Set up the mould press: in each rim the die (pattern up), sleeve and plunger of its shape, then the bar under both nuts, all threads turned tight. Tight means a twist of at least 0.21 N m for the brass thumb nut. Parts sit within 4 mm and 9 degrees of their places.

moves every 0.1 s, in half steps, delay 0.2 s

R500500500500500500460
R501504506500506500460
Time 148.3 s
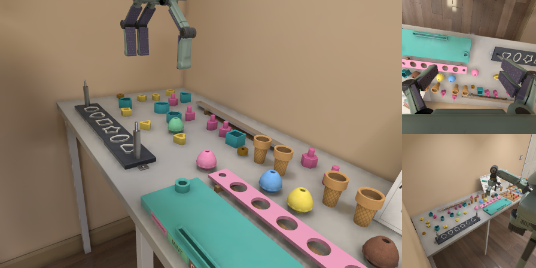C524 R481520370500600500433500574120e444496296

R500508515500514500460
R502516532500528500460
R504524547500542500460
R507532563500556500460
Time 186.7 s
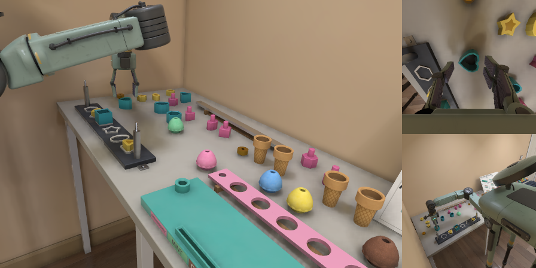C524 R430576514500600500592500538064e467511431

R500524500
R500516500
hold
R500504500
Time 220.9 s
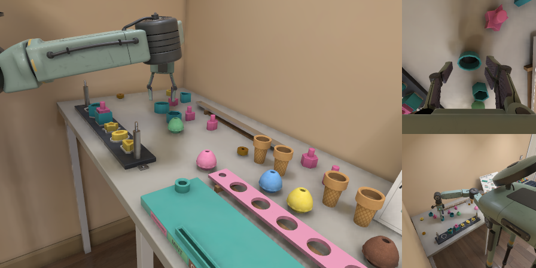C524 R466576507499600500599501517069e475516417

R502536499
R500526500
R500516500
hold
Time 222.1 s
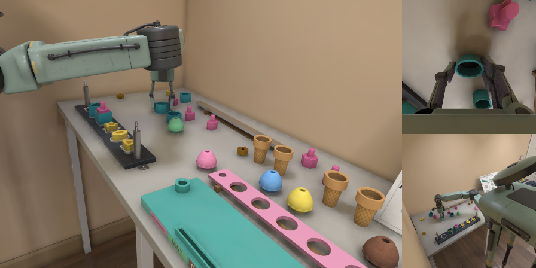C524 R466583507499600500599501517055e476520417

R500500500500500500490
hold
hold
hold
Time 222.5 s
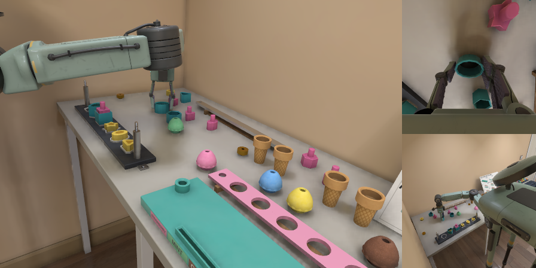C524 R466583507499600500599501517054e476520417

hold
R500486500
R499472498
R497452488500498500500e501482490
R493440474500494500500e504476476
R485432446500490500500e509468451
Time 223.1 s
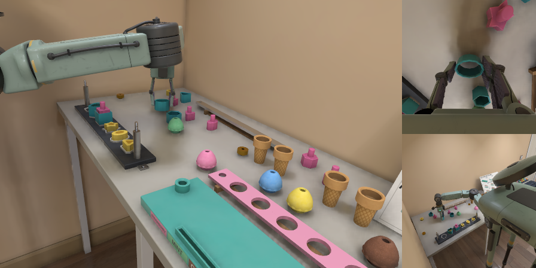C524 R466579507499600500599501517054e476518417

R476434421500486500500
R471448402498484501500
R467460393498480501500
R467472388498480501500
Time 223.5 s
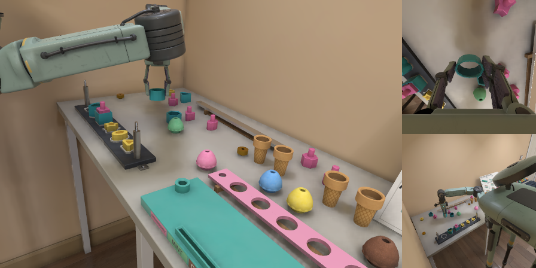C524 R462565494500600501597500525054e478512407

R465480382498480501500
R465486382497480502500
R464494383497480502500
R464502383497480502500
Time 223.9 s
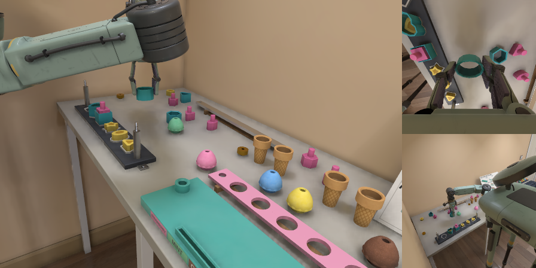C524 R455560470501600501592499538054e479509386

R466508387498480501500
R470518396498482501500e485534405
R473528413498484501500
R481540441497488502500
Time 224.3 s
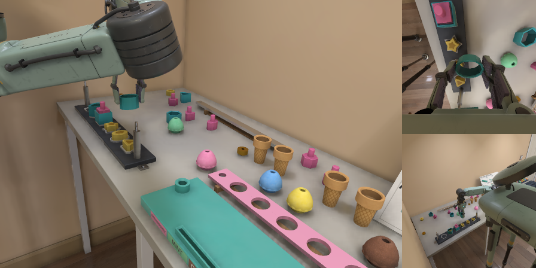C524 R448560446501600501586499551054e477511364

R489544464
R495538484499498503500
R500526496
R500514500
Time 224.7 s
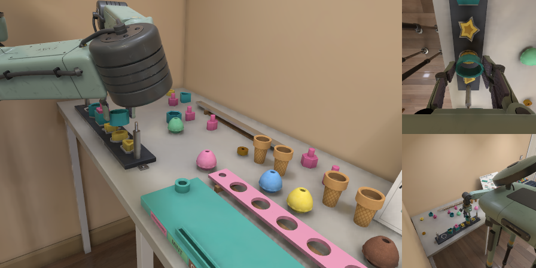C524 R445568435500600500582500557054e475518351

hold
hold
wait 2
R499510498
R497522499
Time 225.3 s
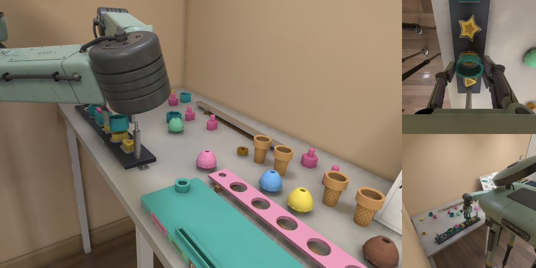C524 R445571435499600500582501557054e475520350

R497528499
R500524500
R500522500
R500518500
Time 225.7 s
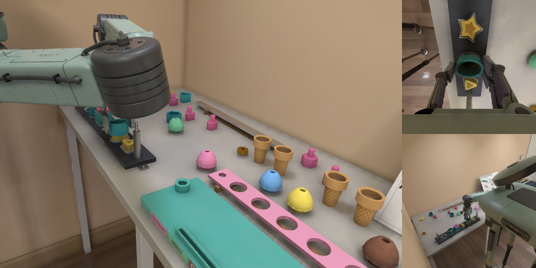C524 R444575435499600500582501557054e475522350

R500512500
hold
hold
R500500500499500498511
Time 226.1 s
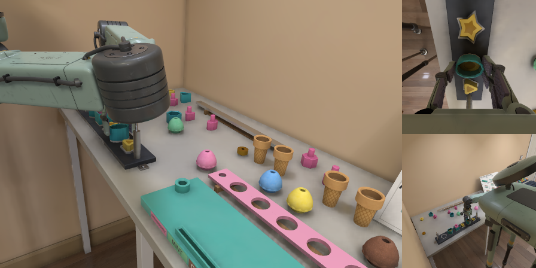C524 R444578435499600500582501557054e475524350

hold
hold
hold
hold
hold
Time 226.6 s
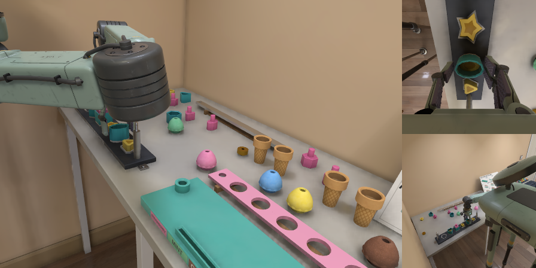C524 R444578435500600500582500557066e475523350

R500494500
R500480500
R503462501
R504446502
R520440513501498502466
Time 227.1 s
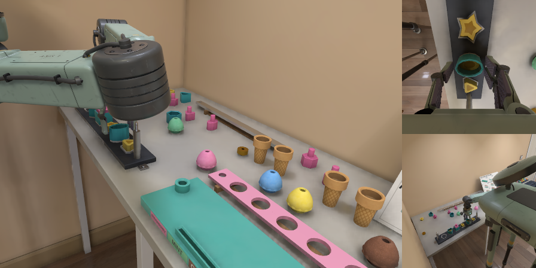C524 R444576435500600500582500557065e475522350

R548446527
R576460542500498500500
R597472552500496500500e503460531
R609484559e506464539
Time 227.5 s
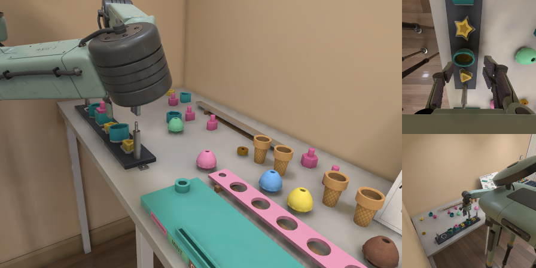C524 R449565438499600500582500558058e475517352

R612490561499496498500
R615496562
R614500560501496497500
R612504561
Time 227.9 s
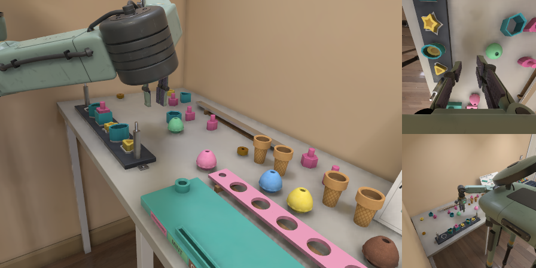C524 R471560449499600500580501560031e477512360

R615510562501496497500
R607516560501496497500
R601524554501496497500
R582532543
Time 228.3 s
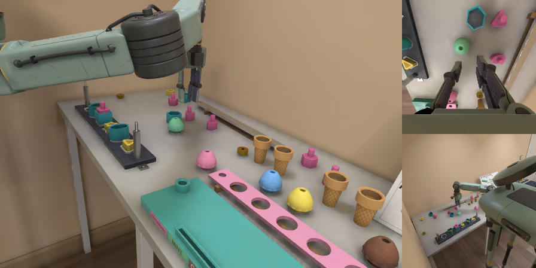C524 R494560462499600499579502562031e480513375

R556542528501498497500
R532542517
R514536508
R504522502
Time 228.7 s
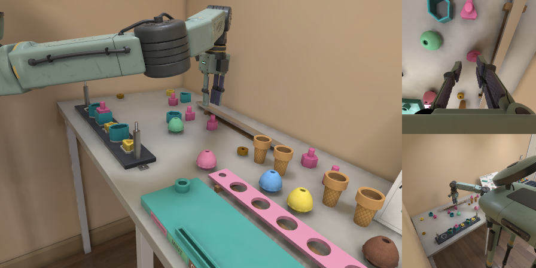C524 R511566471499600499577502563031e481517388

R500510500502500499500
hold
hold
hold
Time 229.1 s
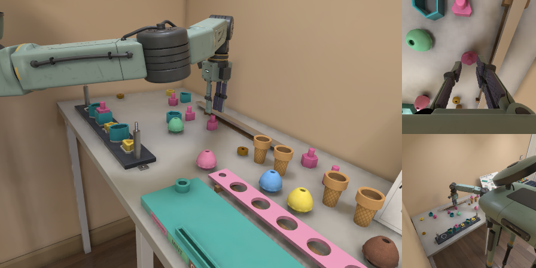C524 R513572472499600500577501564031e482519388

hold
R500516500
R500530500
R500534500
R500526500
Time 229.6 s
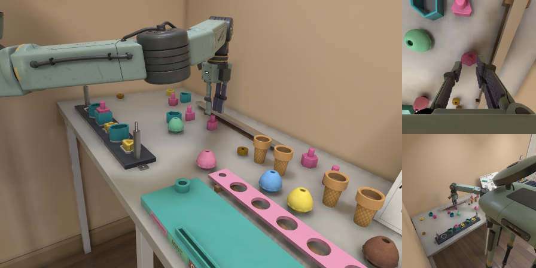C524 R513574472499600500577500564031e482520388

R500516500
R500508500
hold
hold
